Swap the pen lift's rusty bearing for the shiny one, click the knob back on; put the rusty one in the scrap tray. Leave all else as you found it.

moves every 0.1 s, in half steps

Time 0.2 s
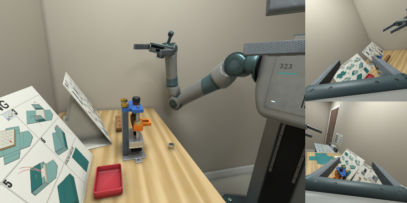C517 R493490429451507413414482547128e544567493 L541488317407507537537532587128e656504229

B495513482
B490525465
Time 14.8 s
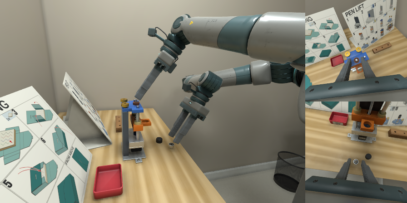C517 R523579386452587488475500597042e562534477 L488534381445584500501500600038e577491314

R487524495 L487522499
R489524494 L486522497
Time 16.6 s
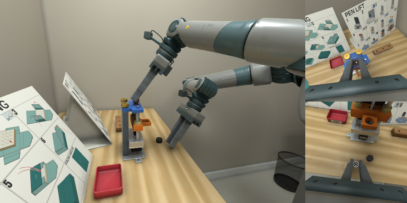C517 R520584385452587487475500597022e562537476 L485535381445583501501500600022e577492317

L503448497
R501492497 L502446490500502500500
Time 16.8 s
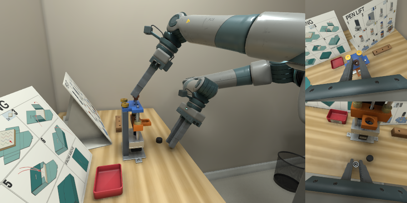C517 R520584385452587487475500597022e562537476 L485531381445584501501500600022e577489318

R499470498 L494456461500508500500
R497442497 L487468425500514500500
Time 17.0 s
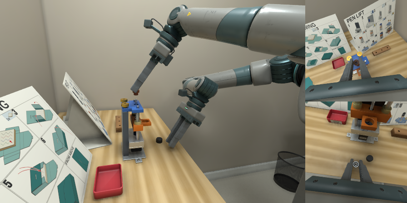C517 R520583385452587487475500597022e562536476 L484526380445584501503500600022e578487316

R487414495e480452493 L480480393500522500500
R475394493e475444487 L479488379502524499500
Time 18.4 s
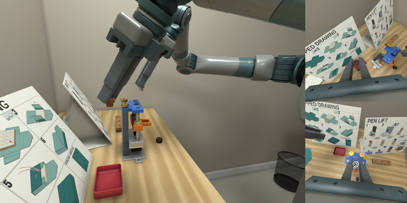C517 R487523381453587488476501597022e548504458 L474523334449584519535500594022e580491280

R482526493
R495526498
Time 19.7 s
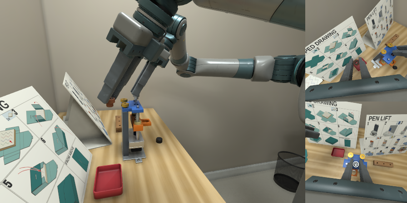C517 R484531380452587488476500597022e548508459 L474523334449584519535500594022e580491280

R504522498
R502516499
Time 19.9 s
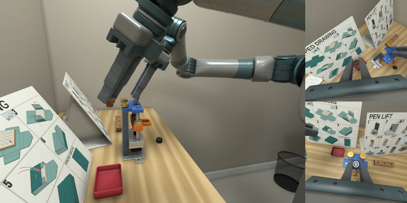C517 R484534380452587488476500597022e548510459 L474523334449584519535500594022e580491280

hold
hold
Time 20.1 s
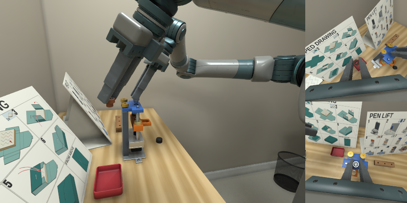C517 R484534380452587488476500597022e548510459 L474523334449584519535500594022e580491280

R504496498
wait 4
R504496498
hold
hold
R504506498
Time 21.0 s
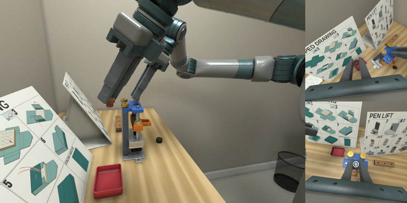C517 R484534380452587488476500597022e548510459 L474523334449584519535500594022e580491280

R504514498
R504522498
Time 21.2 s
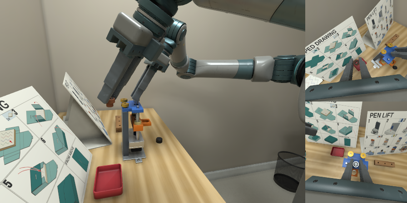C517 R484535380452587488476500597022e548511459 L474523334449584519535500594022e580491280

R504522498
R504516498
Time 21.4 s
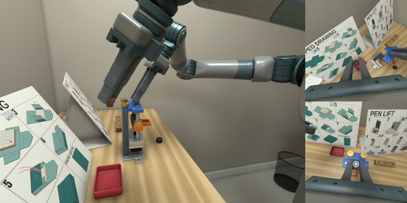C517 R484538380452587488476500597022e548512460 L474523334449584519535500594022e580491280

hold
hold
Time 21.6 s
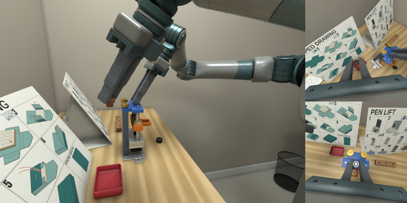C517 R484539380452587488476500597022e549513460 L474523334449584519535500594022e580491280

R504498498500500500516
hold
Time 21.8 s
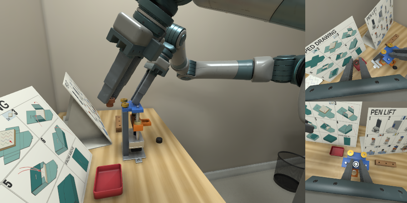C517 R484539380452587488476500597024e549513460 L474523334449584519535500594022e580491280

hold
hold
R504494498
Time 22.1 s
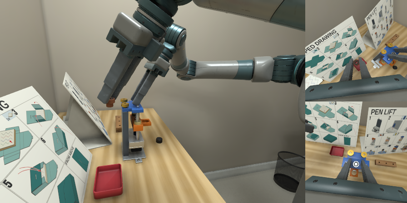C517 R485539380452587488476500597038e549513460 L474523334449584519535500594022e580491280

R509474501
R519452503500500500503
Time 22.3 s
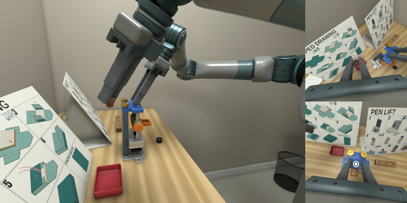C517 R485538380452587488476500597038e548512460 L474523334449584519535500594022e580491280

R534442507
R551456513501500502500
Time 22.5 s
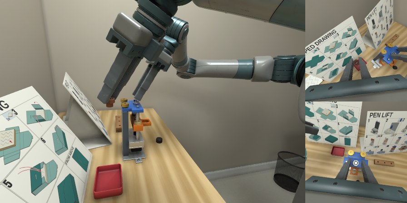C517 R487533381452587488476500597041e548510460 L474523334449584519535500594022e580491280

R572494517501500502503
R589536521501500502505
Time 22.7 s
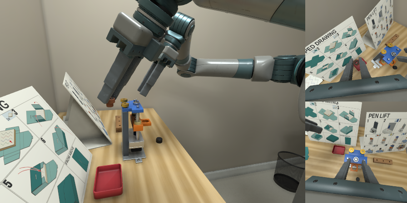C517 R491530382451586488476500597044e550509463 L474523334449584519535500594022e580491280

R596568526
R591582531
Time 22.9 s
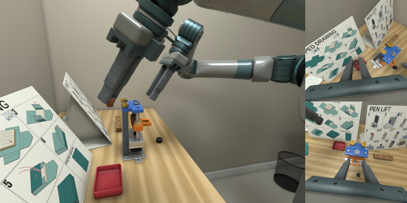C517 R501536384450586488476499597046e552512468 L474523334449584519535500594022e580491280

R580594535
R570602542499500498503e547544569
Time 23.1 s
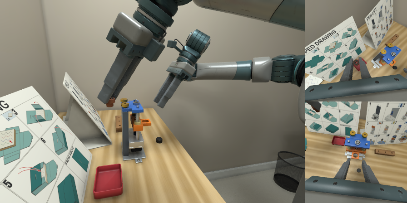C517 R508544387450586488476500597046e555517473 L474523334449584519535500594022e580491280

R557606547e552542571
R546604548
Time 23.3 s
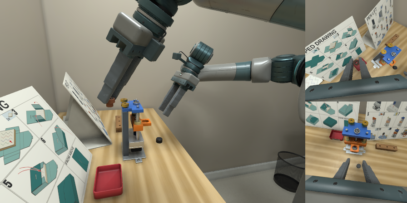C517 R513554392450586488476500597049e560520480 L474523334449584519535500594022e580491280

R534596540500500500500
R520584531
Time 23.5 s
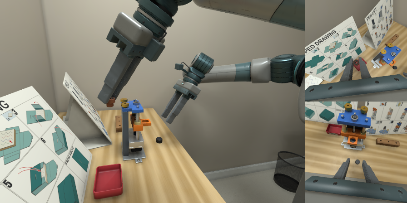C517 R516563396450586488476500597049e565524485 L474523334449584519535500594022e580491280

R505570517
R494554507
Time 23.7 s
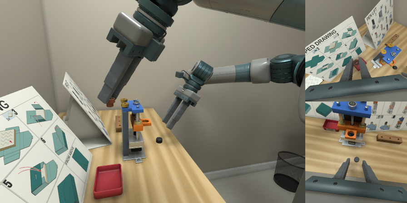C517 R517570398450586488476500597049e567527488 L474523334449584519535500594022e580491280

R492532501
R496514500
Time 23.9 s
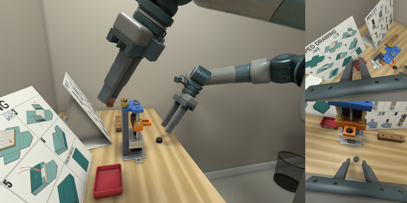C517 R516574398450586488476500597049e568529488 L474523334449584519535500594022e580491280

hold
hold
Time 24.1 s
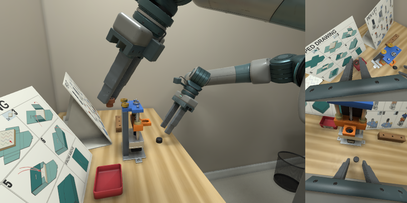C517 R516574398450586488476500597049e568529488 L474523334449584519535500594022e580491280

hold
R492516497500500500497
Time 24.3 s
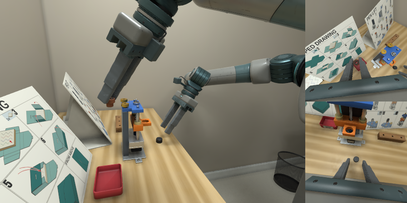C517 R516574398450586488476500597048e568529488 L474523334449584519535500594022e580491280

R481532495
R475540493
